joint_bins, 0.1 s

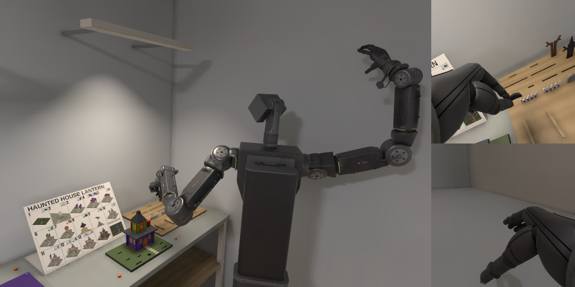R joints 38 109 59 85 128 -60 -17, 127 -360 960, 96 28 -6, -8 45 89, 81, tips 13 -10 103, 18 89 104, 3 90 105, -11 90 102, -24 88 86. L joints -47 24 62 129 38 -69 50, 229 562 218, 28 -7 -96, -39 -92 -5, 0, tips 13 -33 105, 14 -46 106, 5 -37 56, -8 -35 50, -18 -34 45. Torso joints 855. Base. Camera -1123 108 818, 97 11 -21, 12 -99 6

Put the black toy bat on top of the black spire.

128 128 128 128 128 128 128 255 128 128 128 128 128 128 128 128 128 128 128 128 128 128 128 120 120 140 126 143 132 116 0 128 128 128 128 128 128 128 128 128 128 128 128 128 128 128 128 128 128 128
